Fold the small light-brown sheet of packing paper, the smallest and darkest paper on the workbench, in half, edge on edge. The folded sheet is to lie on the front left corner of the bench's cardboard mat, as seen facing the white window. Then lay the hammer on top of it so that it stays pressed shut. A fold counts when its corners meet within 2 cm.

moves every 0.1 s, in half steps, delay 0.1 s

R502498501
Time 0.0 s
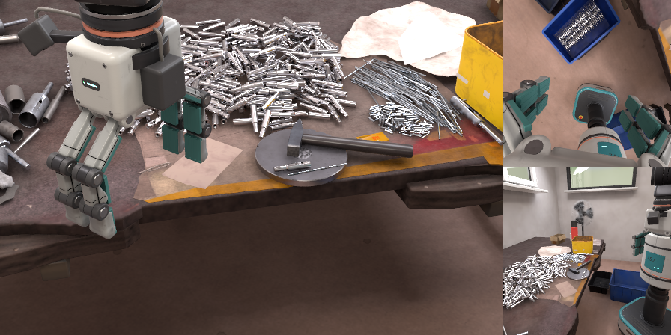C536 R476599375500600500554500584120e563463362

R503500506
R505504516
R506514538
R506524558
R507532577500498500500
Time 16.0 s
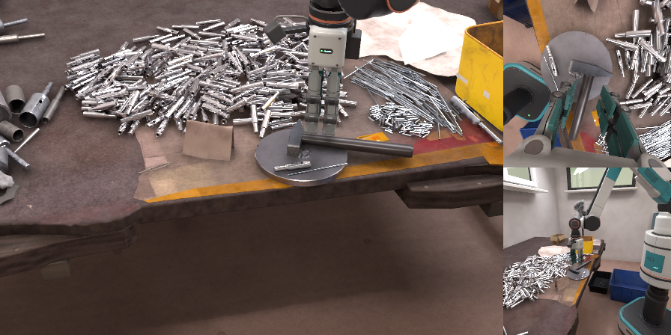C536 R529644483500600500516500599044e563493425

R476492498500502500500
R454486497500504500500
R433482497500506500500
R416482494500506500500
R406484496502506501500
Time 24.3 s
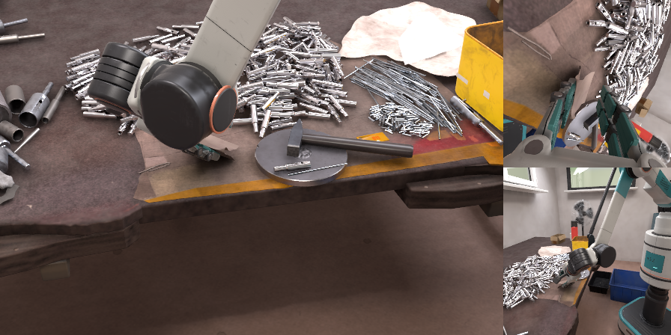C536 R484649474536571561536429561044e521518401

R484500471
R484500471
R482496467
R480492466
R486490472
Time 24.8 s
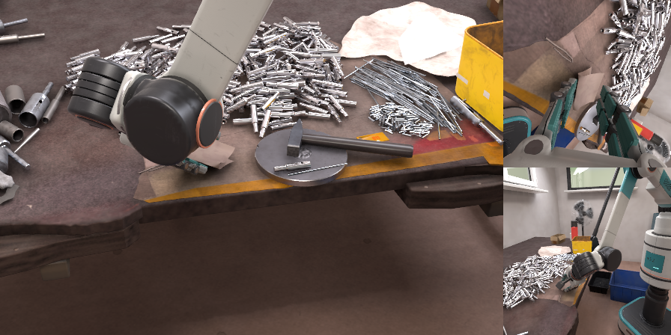C536 R478649465536571561536429561044e518518396

R492490482
R498492492
hold
hold
R507490504496498503500
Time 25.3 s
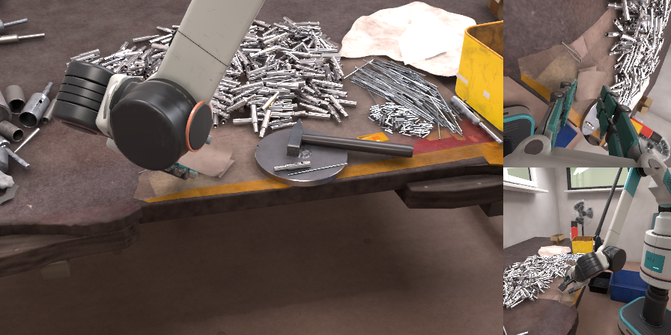C536 R476648462536571561536429561044e517517394

R515480506494496503500
R531466510487494507500
R541458516479492509500
R553460520475488509500
R561472523474486510500
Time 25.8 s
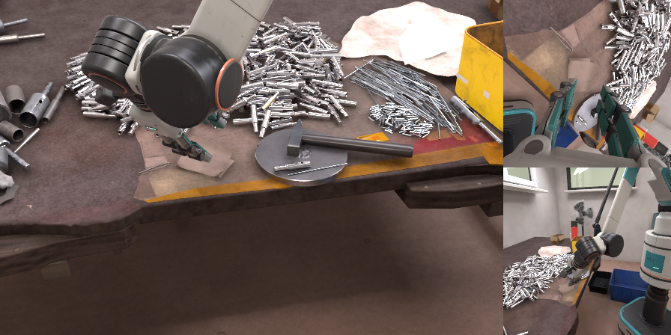C536 R483641464529580553535440571044e525506397

R566486526471486511500
R569494527471488511500
R569496527471488511500
R568498527471486511500
R570498526472486509500
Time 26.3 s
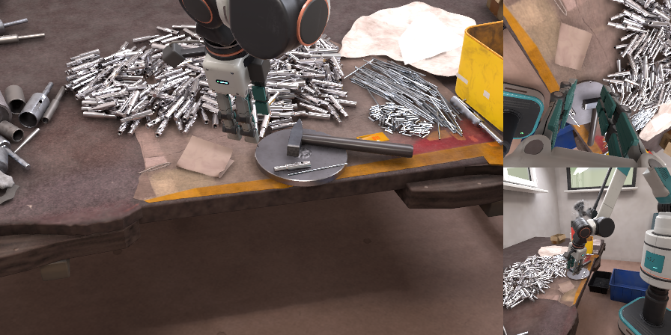C536 R502639472514594531530466589044e542493407

R570498526472488509500
R569500525471488511500
R566502526474488510500
R564510525480490507500
R559516522485492506500
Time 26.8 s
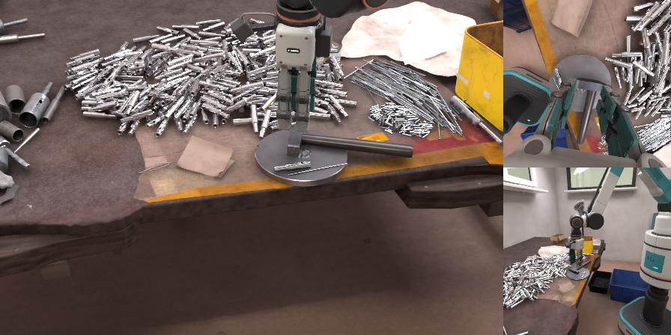C536 R522640480501600505519495598044e560490420

R544514516489496503500
R527506508495498502500
R512502502
hold
hold
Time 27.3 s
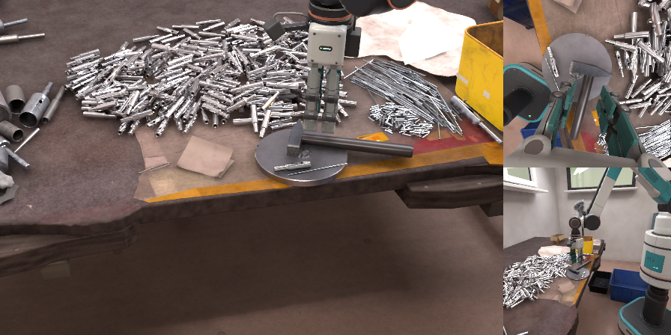C536 R529643482499600500517500599044e564492425

hold
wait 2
R500496496
hold
R499496497
hold
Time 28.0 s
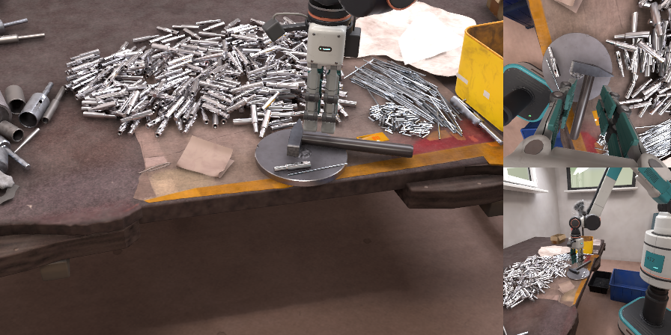C536 R529643482500600500517500599044e563492424

hold
R501504498
R501514498
R501522498
R500528496
R499528497
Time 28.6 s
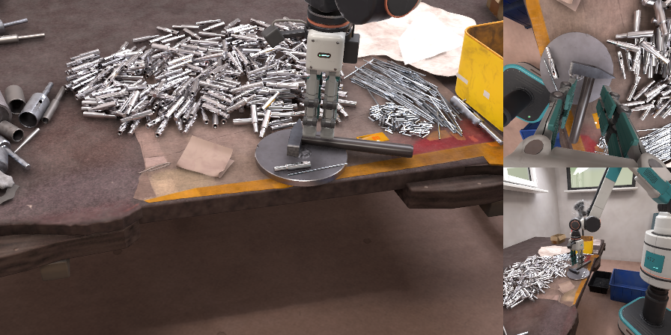C536 R529647482500600500517500599044e562496427

R501524498
R501518498
R501514498
R501506498
hold
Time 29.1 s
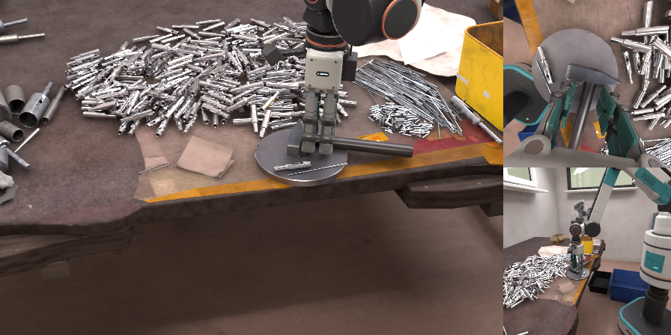C536 R529653482500600500517500599044e560500429

hold
R501498498500498500460
R501498498500498500460
R499496497500500500460
R499496497500500500460
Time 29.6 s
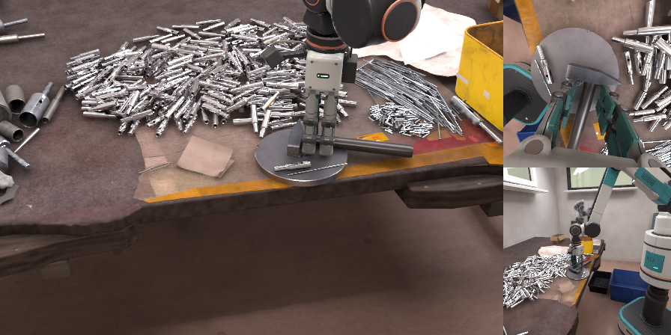C536 R529654482500600500516500599035e560500430

R501498498500500500475
hold
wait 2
R501486498
R499472497500502500500
R491458495500508500500
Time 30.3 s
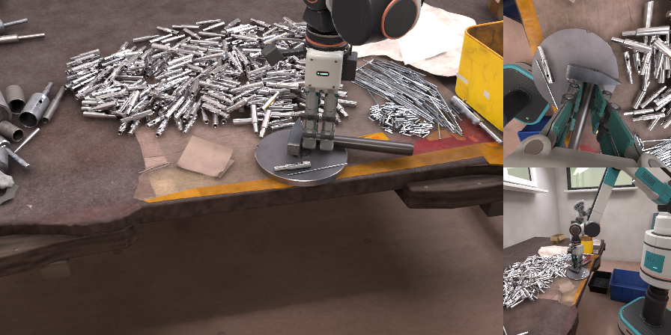C536 R529651482500600500517500599021e561499428

R478450494500514500500
R459460491500524500500
R445476488502532501500
R438486488502534501500
R439486486500534500500
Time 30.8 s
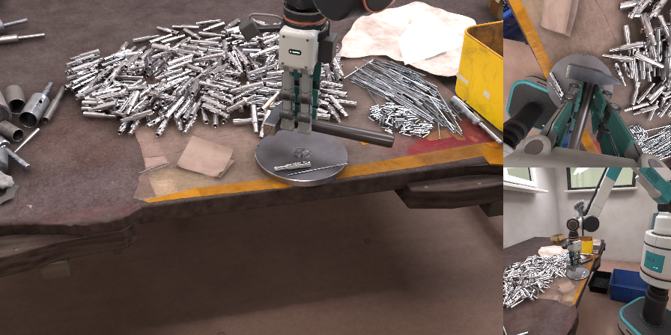C536 R517643480500600500540500592021e557494422

R439488486499534502500
R437488485501534503500
R437492485502534501500
R436496483500534500500
R436498483499534502500
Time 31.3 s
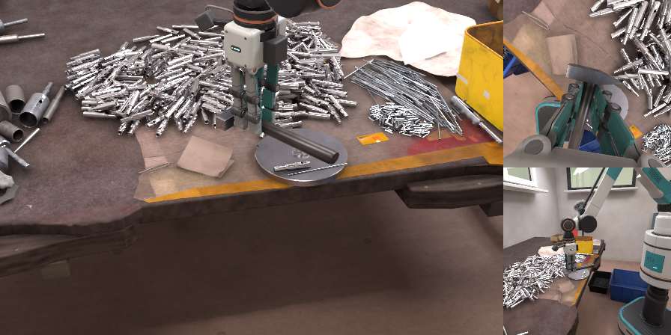C536 R501642477500600500566500575021e551496419

R436498483501534503500
R439498482502534501500
R443500484500532500500
R457508490499524502500
R473518494501516503500
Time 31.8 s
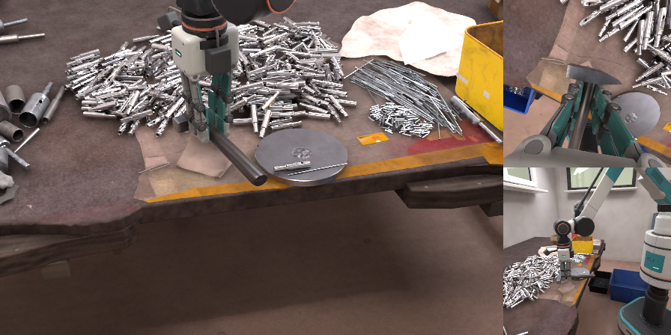C536 R483643472501600500586499551021e543500416

R488530500501510503500
R498534503500504500500
R503530506500502500500
R504522505
R502510501
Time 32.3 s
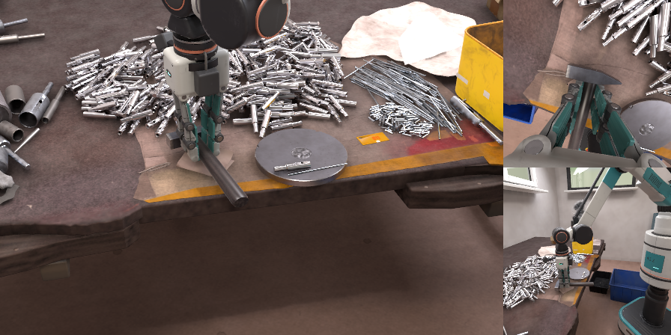C536 R481652473500600500589500545021e539508418

R501500498
hold
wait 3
R502496501
hold
R502494501
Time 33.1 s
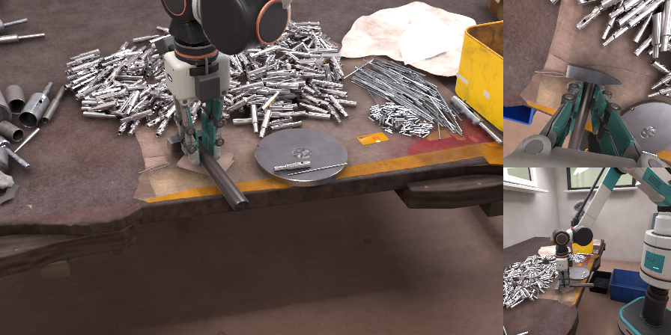C536 R481653473500600500589500545021e538509419

hold
hold
hold
R501498498
R501502498
R503504499
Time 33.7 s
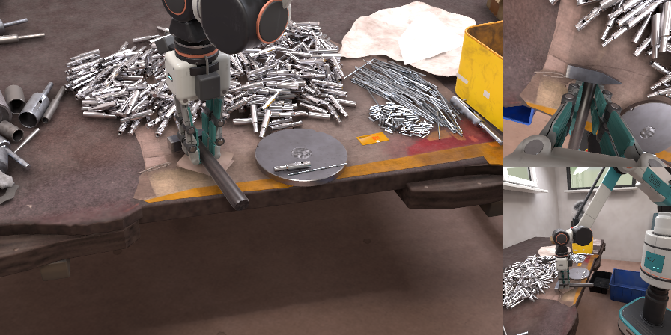C536 R481653474500600500589500545021e538509419

R503504499
R502506501
R500506500
R501504498
R503504499
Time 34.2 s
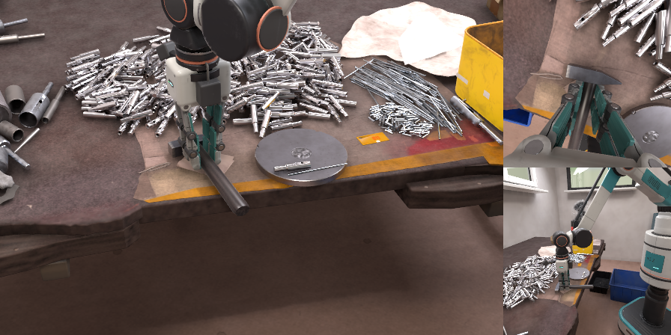C536 R481656474500600500589500545021e538511420

R502504501
R501496498
hold
hold
hold
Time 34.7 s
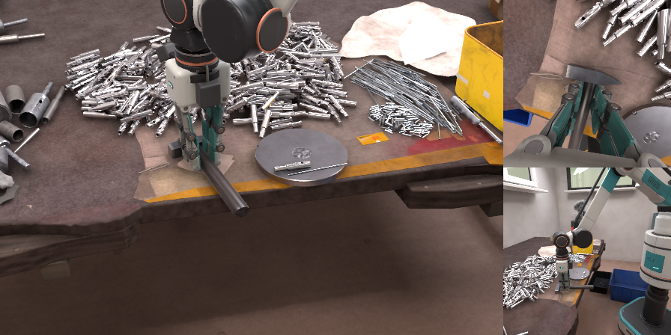C536 R481656474500600500589500545021e538511420

hold
hold
R502498501500500500510
R502498501500500500509
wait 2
R501494498500500500497
R501484498500500500490
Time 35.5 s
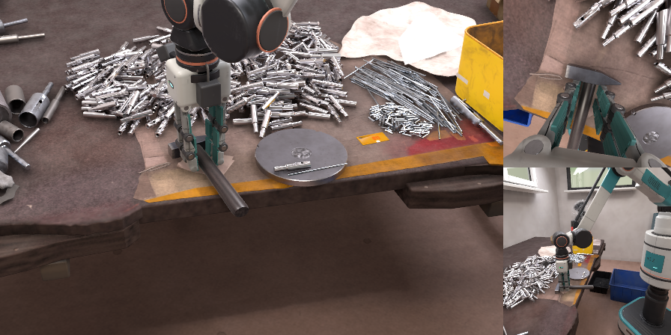C536 R481656474500600500589500545029e538511420

R501472498
R501460498502500501508
R501448498
R503434499
R503422499
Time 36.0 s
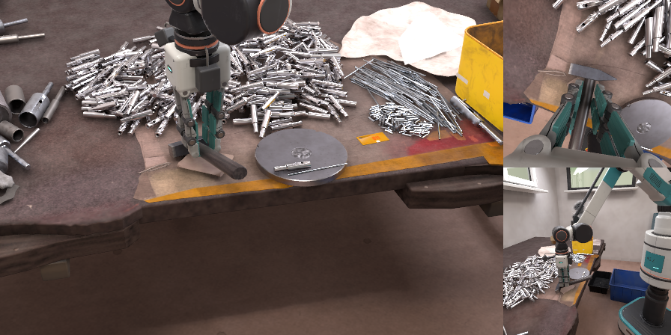C536 R481648474500600501589500545023e540505417

R501418498
R501426498
R501446498
R502468501
R500486500
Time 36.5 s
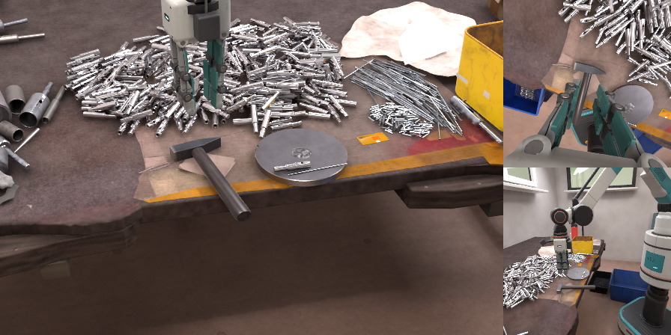C536 R482628473500600500589500545030e547492411

hold
hold
hold
hold
hold
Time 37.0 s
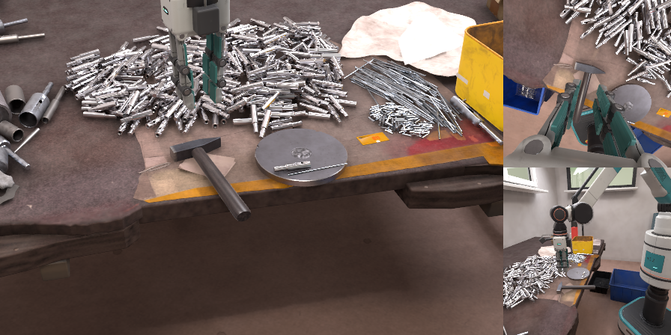C536 R481628474500600501589500545030e547492411

hold
hold
hold
hold
hold
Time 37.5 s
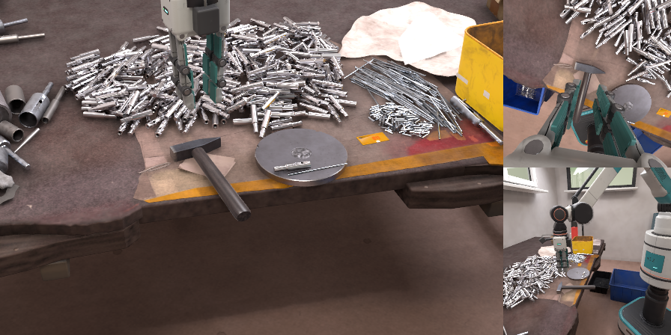C536 R481628474500600501589500545030e547492411

done
